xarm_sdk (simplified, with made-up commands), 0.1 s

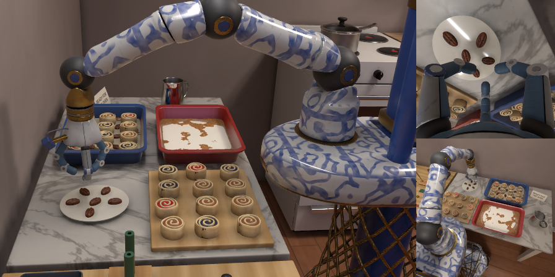R 664 54 62, 0 0 -100, 25 -97 0, 37, tips 0 -26 132, 23 13 132, -23 13 132. Base. Camera 539 1087 631, -14 -90 -41, -99 14 5
arm.set_servo_cartesian([664.4, 53.6, 62.3, 179.9, 0.2, 14.5])
arm.set_gripper_position(219)
arm.move_thumb(0.0, -26.4, 132.2)
arm.move_index(22.6, 12.8, 132.4)
arm.move_middle(-23.1, 13.3, 132.4)
base.move(0.0, 0.0, 0.0)

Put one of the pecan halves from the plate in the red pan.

arm.set_servo_cartesian([666.3, 52.4, 56.0, 179.9, 0.2, 24.5])
arm.set_gripper_position(223)
arm.move_thumb(0.0, -26.2, 131.9)
arm.move_index(22.8, 12.8, 132.6)
arm.move_middle(-22.5, 13.1, 132.6)
